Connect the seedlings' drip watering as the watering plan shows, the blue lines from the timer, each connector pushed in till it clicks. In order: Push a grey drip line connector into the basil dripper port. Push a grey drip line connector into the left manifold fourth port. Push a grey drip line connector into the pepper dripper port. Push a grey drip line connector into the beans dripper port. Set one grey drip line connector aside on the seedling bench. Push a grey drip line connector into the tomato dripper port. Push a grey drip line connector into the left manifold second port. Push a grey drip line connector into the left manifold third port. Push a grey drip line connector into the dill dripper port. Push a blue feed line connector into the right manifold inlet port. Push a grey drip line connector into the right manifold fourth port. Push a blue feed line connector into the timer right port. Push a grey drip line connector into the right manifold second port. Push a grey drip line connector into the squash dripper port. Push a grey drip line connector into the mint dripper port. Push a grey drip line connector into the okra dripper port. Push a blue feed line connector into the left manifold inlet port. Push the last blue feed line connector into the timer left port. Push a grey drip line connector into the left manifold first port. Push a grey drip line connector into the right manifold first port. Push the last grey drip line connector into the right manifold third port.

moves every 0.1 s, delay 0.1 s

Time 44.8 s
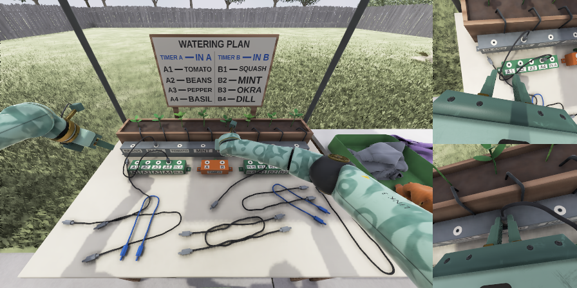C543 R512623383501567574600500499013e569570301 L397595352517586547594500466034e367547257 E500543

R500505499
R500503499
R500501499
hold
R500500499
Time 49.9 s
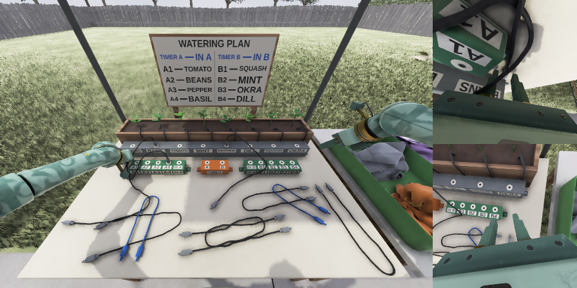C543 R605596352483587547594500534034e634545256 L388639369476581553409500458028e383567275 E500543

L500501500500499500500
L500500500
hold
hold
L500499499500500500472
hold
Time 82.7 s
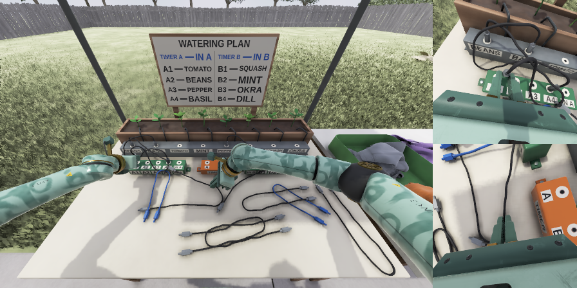C543 R495634330450587501503501600004e585571295 L411622360499565576600500502014e374568259 E500543

R506499501
R507499501500499500500
R507499500500499500500
R506499500500498500500
R505500500500498500500
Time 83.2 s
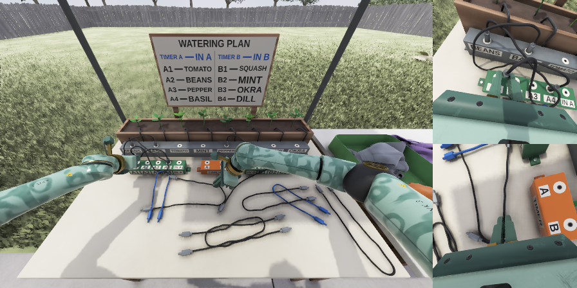C543 R498634331450587500501500600004e588571295 L411622360499565576600500502014e374568259 E500543

R506499501500498500500
R506499501
R506499501500499500500
R506499500500499500500
R506499500500498500500
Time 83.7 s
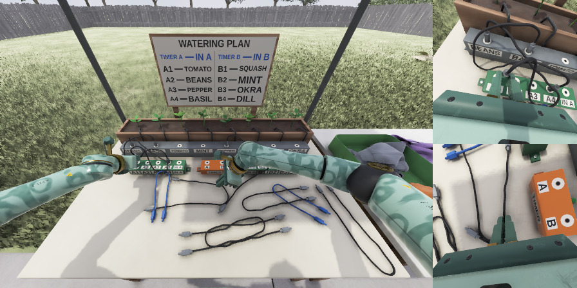C543 R501634331450587499498501600004e589571294 L411622360499565576600500502014e374568259 E500543

R504499500
hold
hold
hold
hold
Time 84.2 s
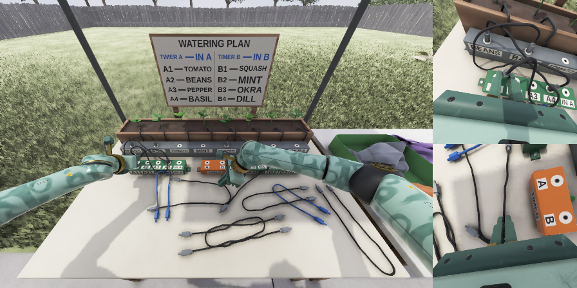C543 R502634331450586498496501600004e590571294 L411622360499565576600500502014e374568259 E500543

hold
hold
R500501499501499500500 L499496491497503500500
R500502498501497500500 L498494483493506500500
R500503497501495500500 L496495479488510501500
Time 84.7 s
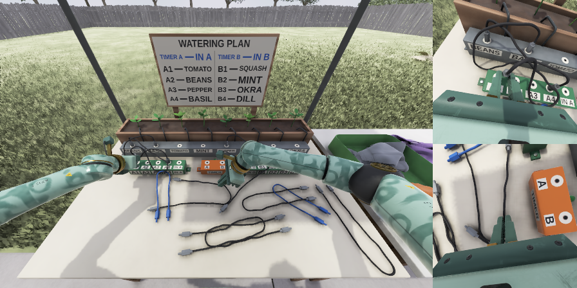C543 R502634331450587498496500600004e590571293 L411622359500566575600500501014e373567258 E500543

R500504497500494500500 L495499478484514501500
R500505497500493500500 L494502478480516502500
R500505497500492500500 L493502478478518504500
R501505496500492499500 L493503479477519505500
R501505496500493499500 L492504480478519506500
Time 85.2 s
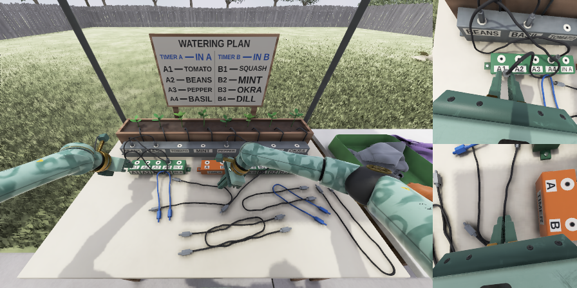C543 R502636330450586493484499599004e589572294 L408621348512585552597501476014e369557256 E500543

R500505497500494500500 L491505481478519508500
R500504498500495500500 L490505481478519510500
R501503498500496500500 L490505482479518512500
R501501498500497500500 L489506483480518513500
L488506485481518514500
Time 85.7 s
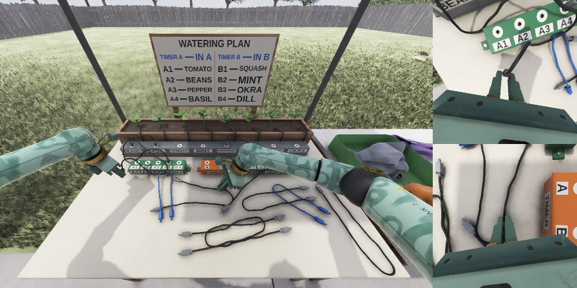C543 R502639329452587487474500597004e587574294 L403624338508599512584500445014e373556264 E500543

R500500500 L487506485482518516500
L486507486483518518500
L486507487484518518500e515501521
L486509488485517519500
L486509489486516520500
